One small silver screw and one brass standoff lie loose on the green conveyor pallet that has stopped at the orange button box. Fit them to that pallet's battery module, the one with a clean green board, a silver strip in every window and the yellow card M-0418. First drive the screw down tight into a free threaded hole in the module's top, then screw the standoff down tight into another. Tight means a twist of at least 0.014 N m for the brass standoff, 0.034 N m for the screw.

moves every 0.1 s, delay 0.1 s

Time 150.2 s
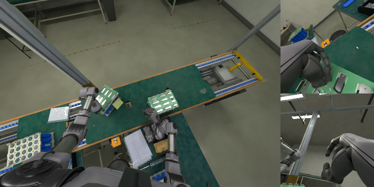C569 R503681280415524546496408540007t516531608i522562609m505543574r489540566l473538559e542652182 L400720292500600500462500592000t516462608i521447609m505455563r488457556l472460551e409643244

Lt500501500i500498500
Lt500502500i500498500
Lt500503500i500497500
Lt500502500m500501503r500501502l500501502
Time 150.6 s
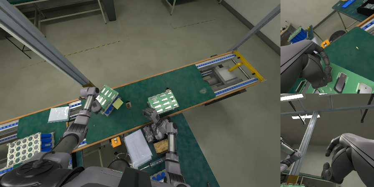C569 R503681280415524546496408540007t516531608i522562609m505543574r489540566l473538559e542652182 L400720292500600500462500593000t516464608i522445609m505455563r488457556l472460551e410643244

L500500501500497500500i500498500m500500506r500502506l500501504
L500500501500483500500m500500506r500503507l501502505
L499500501500467500500m500500506r500502506l500501505
L498500501500454500500m500501505r500501504l500501504
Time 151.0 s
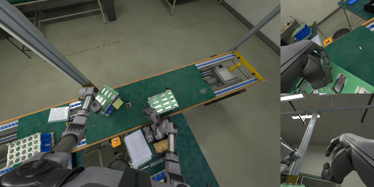C569 R503681280415524546496408540007t516531608i522562609m505543574r489540566l473538559e542652182 L400720292500600500448500585001t516465608i522443609m505456569r489460562l473462556e408642244

L499500502501447500500m500501504
L499500502501444499500r500500502
L498500501501442499500l500500501
L498499501501442499500m500500501
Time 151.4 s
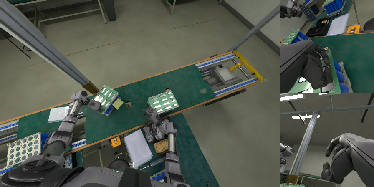C569 R503681280415524546496408540007t516531608i522562609m505543574r489540566l473538559e542652182 L400720293499600500404499529000t516465608i522443609m505457573r489460566l473462559e394638234

L499499501501441499500
L499500500501442499500
L498500500501443499500
L498500499501448499500
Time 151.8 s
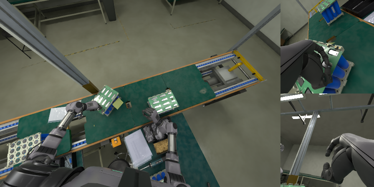C569 R503681280414524546496408540007t516531608i522562609m505543574r489540566l473538559e542652182 L399720293499600499414498449000t516465608i522443609m505457574r489460566l473462560e381631216

L499500500502453500500
L500500500502455500500
L501499499502455500500
L500499499501456500500
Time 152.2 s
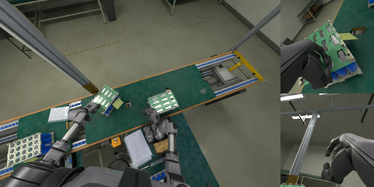C569 R503681280415524546496408540007t516531608i522562609m505543574r489540566l473538559e542652182 L398720293500600499464499407000t516465608i522443609m505457574r489460566l473462560e385633201

L500499499501454501500
L500500499501452501500
L501500499501449501500
L500500499501446501500
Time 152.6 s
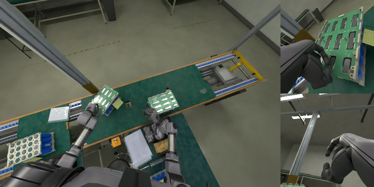C569 R503681280415524546496408540007t516531608i522562609m505543574r489540566l473538559e542652182 L398720292501600499527499404000t516465608i522443609m505457574r489460566l473462560e399640193

L500499499501443501500
L501500498500442501500
L502500499500442501500
L502500499499441501500
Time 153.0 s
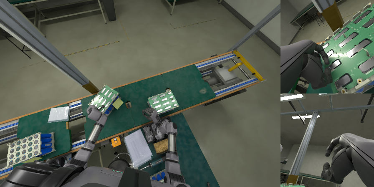C569 R503681280415524546496408540007t516531608i522562609m505543574r489540566l473538559e542652182 L398720291501600500587499451000t516465608i522443609m505457574r489460566l473462560e415648198

L502499499499441501500
L502499499499442501500
L503499500499442501500
L503499501499442501500t500499500
